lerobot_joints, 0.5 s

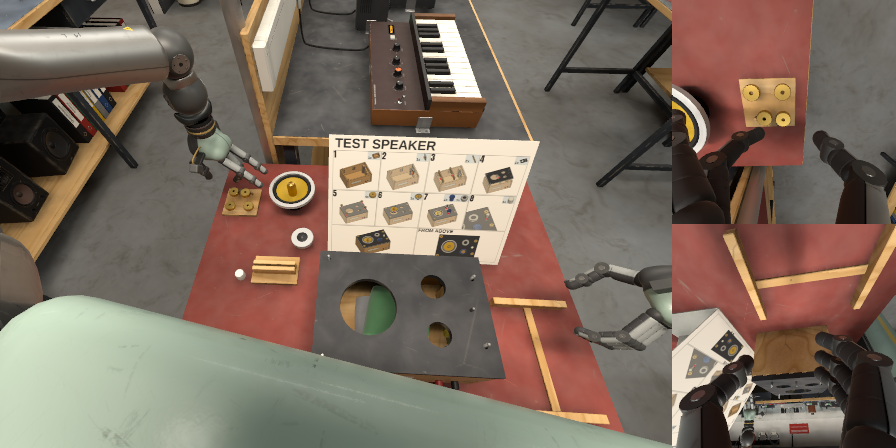R joints 111 91 -119 113 -73 30 -73, 363 -370 963, -6 57 -82, -99 -11 0, 70, tips 0 -45 145, 23 44 147, 0 43 147, -23 43 147. L joints 101 54 -120 86 -70 7 37, 547 412 899, -1 1 -100, -10 100 1, 55, tips 0 43 145, 23 -102 129, 0 -30 147, -23 -102 129. Torso joints 761. Base. Camera 122 15 1473, 52 12 -85, 23 -97 0
{"right_j1.pos": 110.9, "right_j2.pos": 91.5, "right_j3.pos": -118.6, "right_j4.pos": 112.6, "right_j5.pos": -73.2, "right_j6.pos": 30.0, "right_j7.pos": -73.2, "right_grip.pos": 56, "right_thumb_x.pos": 0.0, "right_thumb_y.pos": -44.7, "right_thumb_z.pos": 144.9, "right_index_x.pos": 23.0, "right_index_y.pos": 43.6, "right_index_z.pos": 146.5, "right_middle_x.pos": 0.0, "right_middle_y.pos": 43.2, "right_middle_z.pos": 146.8, "right_ring_x.pos": -23.0, "right_ring_y.pos": 43.2, "right_ring_z.pos": 146.6, "left_j1.pos": 101.1, "left_j2.pos": 54.2, "left_j3.pos": -119.9, "left_j4.pos": 86.4, "left_j5.pos": -70.2, "left_j6.pos": 7.4, "left_j7.pos": 37.4, "left_grip.pos": 44, "left_thumb_x.pos": 0.0, "left_thumb_y.pos": 43.1, "left_thumb_z.pos": 145.1, "left_index_x.pos": 23.0, "left_index_y.pos": -102.4, "left_index_z.pos": 129.1, "left_middle_x.pos": 0.0, "left_middle_y.pos": -29.9, "left_middle_z.pos": 146.8, "left_ring_x.pos": -23.0, "left_ring_y.pos": -102.2, "left_ring_z.pos": 129.4, "t1.pos": 760.7, "forward.pos": 0.0, "left.pos": 0.0, "turn_left.pos": 0.0}

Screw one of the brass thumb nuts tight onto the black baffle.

{"right_j1.pos": 110.9, "right_j2.pos": 91.5, "right_j3.pos": -118.6, "right_j4.pos": 112.6, "right_j5.pos": -73.2, "right_j6.pos": 30.0, "right_j7.pos": -73.2, "right_grip.pos": 56, "right_thumb_x.pos": 0.0, "right_thumb_y.pos": -44.6, "right_thumb_z.pos": 145.4, "right_index_x.pos": 23.0, "right_index_y.pos": 43.2, "right_index_z.pos": 146.5, "right_middle_x.pos": 0.0, "right_middle_y.pos": 43.3, "right_middle_z.pos": 146.8, "right_ring_x.pos": -23.0, "right_ring_y.pos": 43.7, "right_ring_z.pos": 146.6, "left_j1.pos": 97.9, "left_j2.pos": 54.0, "left_j3.pos": -116.3, "left_j4.pos": 84.4, "left_j5.pos": -71.2, "left_j6.pos": 6.2, "left_j7.pos": 56.3, "left_grip.pos": 13, "left_thumb_x.pos": 0.0, "left_thumb_y.pos": 20.5, "left_thumb_z.pos": 141.2, "left_index_x.pos": 23.0, "left_index_y.pos": -98.4, "left_index_z.pos": 133.1, "left_middle_x.pos": 0.0, "left_middle_y.pos": -4.2, "left_middle_z.pos": 138.8, "left_ring_x.pos": -23.0, "left_ring_y.pos": -98.2, "left_ring_z.pos": 132.4, "t1.pos": 760.9, "forward.pos": 0.0, "left.pos": 0.0, "turn_left.pos": 0.0}
